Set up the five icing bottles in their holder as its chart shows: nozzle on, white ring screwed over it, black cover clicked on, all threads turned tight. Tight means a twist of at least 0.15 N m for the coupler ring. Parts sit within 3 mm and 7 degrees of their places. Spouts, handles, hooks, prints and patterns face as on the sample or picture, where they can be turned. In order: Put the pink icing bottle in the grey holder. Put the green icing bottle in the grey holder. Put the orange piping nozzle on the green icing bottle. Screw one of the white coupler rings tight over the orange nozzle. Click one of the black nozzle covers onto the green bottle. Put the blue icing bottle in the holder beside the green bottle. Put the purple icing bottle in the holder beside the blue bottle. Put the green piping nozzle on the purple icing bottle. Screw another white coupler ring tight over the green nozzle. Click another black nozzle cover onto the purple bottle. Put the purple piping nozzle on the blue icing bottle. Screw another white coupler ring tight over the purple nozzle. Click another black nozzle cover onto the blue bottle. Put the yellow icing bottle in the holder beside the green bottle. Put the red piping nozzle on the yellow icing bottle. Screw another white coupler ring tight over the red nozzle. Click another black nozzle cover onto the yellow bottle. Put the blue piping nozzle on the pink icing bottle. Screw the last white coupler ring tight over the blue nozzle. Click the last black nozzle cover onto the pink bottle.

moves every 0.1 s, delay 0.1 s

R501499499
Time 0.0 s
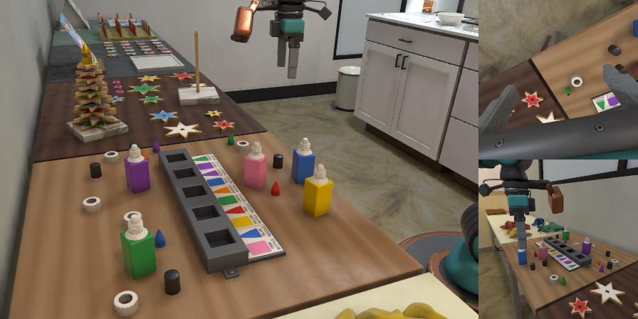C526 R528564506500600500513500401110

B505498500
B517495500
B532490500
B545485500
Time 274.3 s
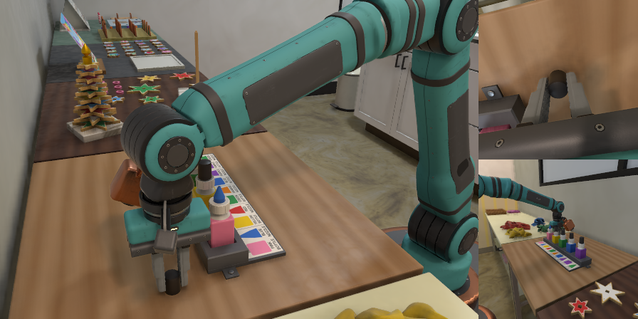C526 R474610366500600500407500462022

R501458501
R503446504
R508442510
R516443521
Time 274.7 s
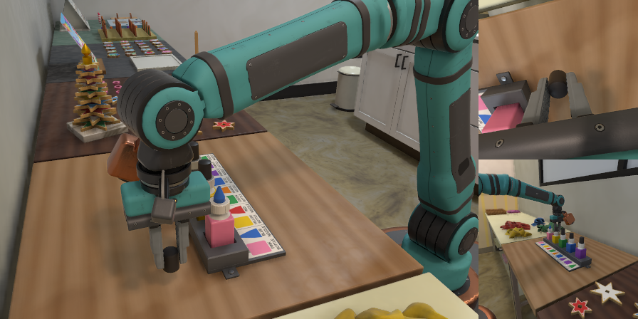C526 R474597366500600500407500462022

R524449531
R530458538
R532469540
R529482536
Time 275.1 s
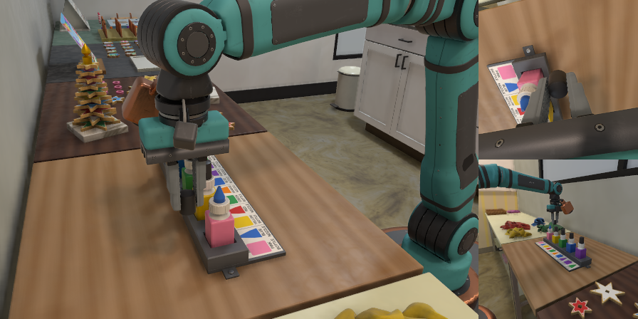C526 R481578376499600500407499462022

R524493529
R515502520
R508506511
R503505505
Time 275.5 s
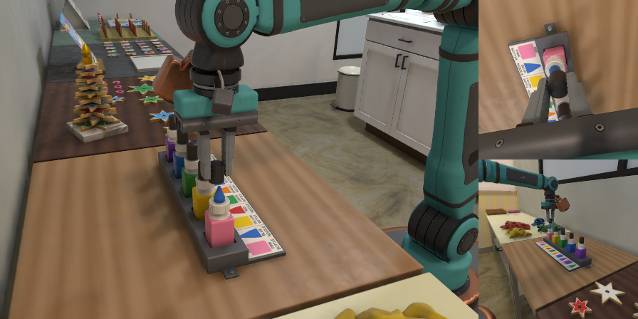C526 R490574387500600500407499462022

hold
hold
hold
R501503501
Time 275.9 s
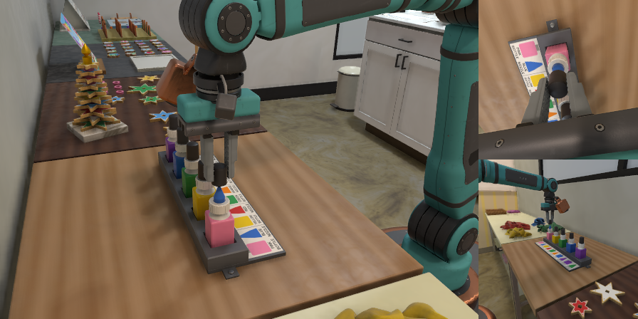C526 R491576388500600500407500462022

R501509501
R501515501
R501518501
R501518501
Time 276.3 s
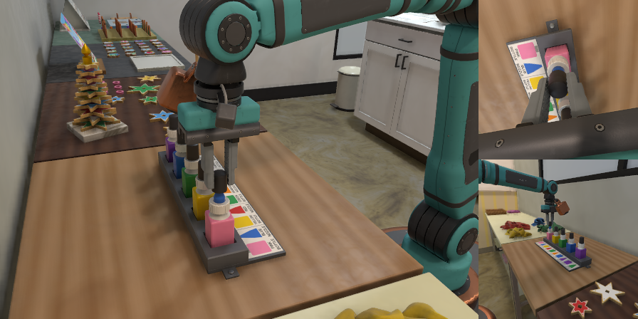C526 R491581388500600500407500462022

R501516501
R501513501
R501511501
R500512501
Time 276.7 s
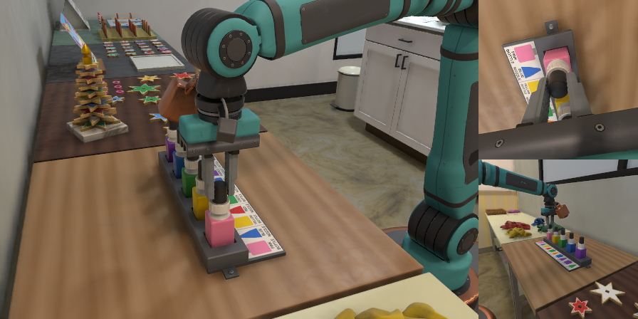C526 R491584388499600500407499462022

hold
R501508501
R501504501
R501499501
R501493501
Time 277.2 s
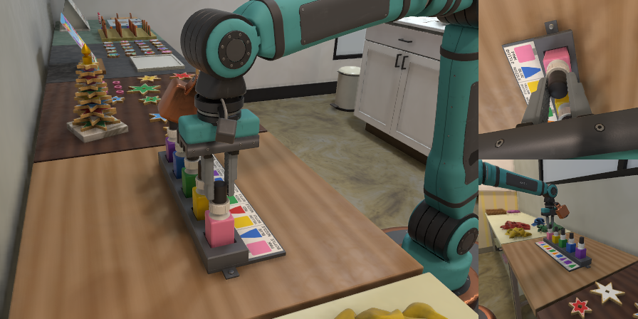C526 R491584388500600500407499462022

R501490501
R501488501
hold
hold
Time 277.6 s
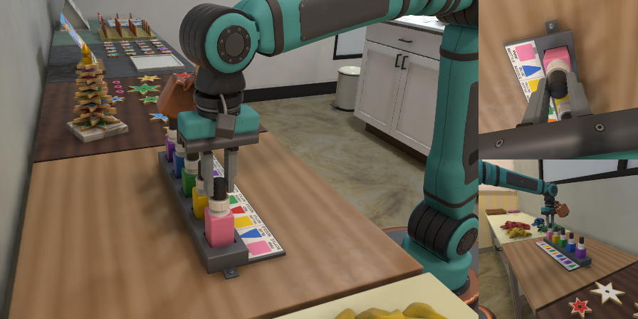C526 R491582388500600500407500462022

hold
R501501501
R501504501
R501506501
R501505501
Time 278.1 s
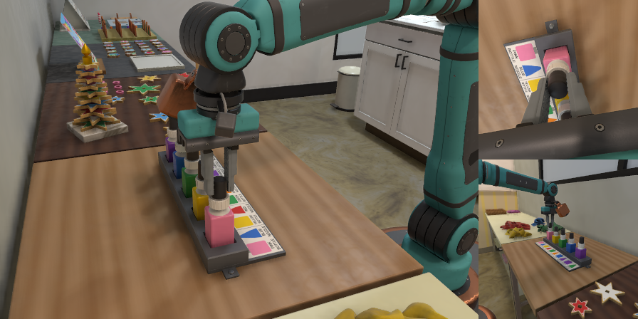C526 R491582388500600500407500462022

hold
R501500501500500500517
hold
hold
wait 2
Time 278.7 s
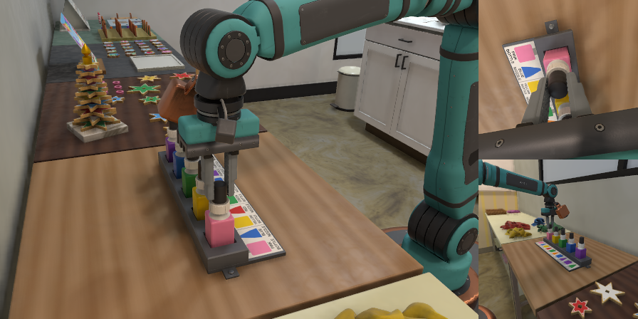C526 R491584388500600500407500462022

hold
hold
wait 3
R501493501
R501486501500500500540
